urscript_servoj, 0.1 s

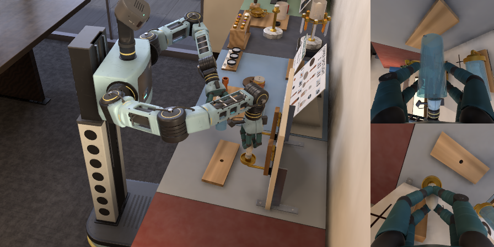R joints 104 34 -98 76 101 -92 -70, 558 -183 961, 2 0 -100, -36 93 0, 0, tips 19 -4 130, 19 6 131, -19 4 130, -19 -5 130. L joints 100 60 -107 134 -113 28 116, 431 22 943, 39 -72 -58, 88 48 0, 42, tips 19 29 130, 19 -29 130, -19 -24 130, -19 24 130. Torso joints 615. Base. Camera 526 -1338 1950, -14 77 -62, 98 18 0
servoj([1.8215, 0.5899, -1.7032, 1.3261, 1.7597, -1.6134, -1.2152]) # right
rq_move(255) # right
set_thumb([0.019, -0.004, 0.130]) # right
set_index([0.019, 0.006, 0.131]) # right
set_middle([-0.019, 0.004, 0.130]) # right
set_ring([-0.019, -0.005, 0.130]) # right
servoj([1.7424, 1.0443, -1.8627, 2.3394, -1.9803, 0.4962, 2.0290]) # left
rq_move(159) # left
set_thumb([0.019, 0.029, 0.130]) # left
set_index([0.019, -0.029, 0.130]) # left
set_middle([-0.019, -0.024, 0.130]) # left
set_ring([-0.019, 0.024, 0.130]) # left
set_torso([0.615])
set_base([0.000, 0.000, 0.0000])

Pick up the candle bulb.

servoj([1.8152, 0.5912, -1.7042, 1.3287, 1.7561, -1.6070, -1.2148]) # right
set_thumb([0.019, 0.014, 0.119]) # right
set_index([0.019, -0.025, 0.111]) # right
set_middle([-0.019, -0.024, 0.110]) # right
set_ring([-0.019, 0.024, 0.111]) # right
rq_move(193) # left
set_thumb([0.019, 0.013, 0.126]) # left
set_index([0.019, -0.003, 0.122]) # left
set_middle([-0.018, -0.006, 0.125]) # left
set_ring([-0.018, 0.004, 0.123]) # left
set_base([0.000, 0.000, -0.0001])
